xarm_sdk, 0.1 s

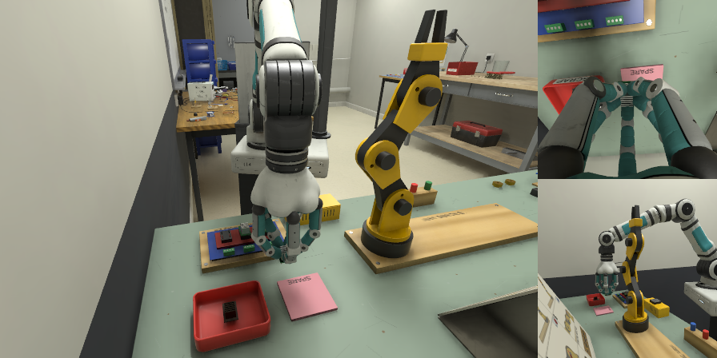R 627 123 887, 0 1 -100, 59 81 1, 14, tips 0 -14 146, 12 -5 146, 8 10 146, -10 14 146, -14 -5 146. Base. Camera 983 153 1188, -89 -14 -44, -15 99 -1
arm.set_servo_cartesian([627.3, 122.5, 886.7, 179.6, 0.0, 144.0])
arm.set_gripper_position(74)
arm.move_thumb(0.0, -13.8, 145.6)
arm.move_index(12.4, -5.1, 146.3)
arm.move_middle(8.2, 10.5, 146.0)
arm.move_ring(-10.1, 14.3, 146.1)
arm.move_little(-14.1, -4.6, 145.9)
base.move(0.0, 0.0, 0.0)

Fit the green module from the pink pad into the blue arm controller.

arm.set_servo_cartesian([600.1, 78.9, 891.8, 179.7, 0.0, 146.0])
arm.set_gripper_position(0)
arm.move_thumb(0.0, -4.3, 140.7)
arm.move_index(-1.6, 1.8, 138.2)
arm.move_middle(-0.9, -0.6, 137.9)
arm.move_ring(-0.9, 1.2, 137.9)
arm.move_little(-0.2, -0.1, 137.2)
base.move(0.1, 0.0, 0.0)
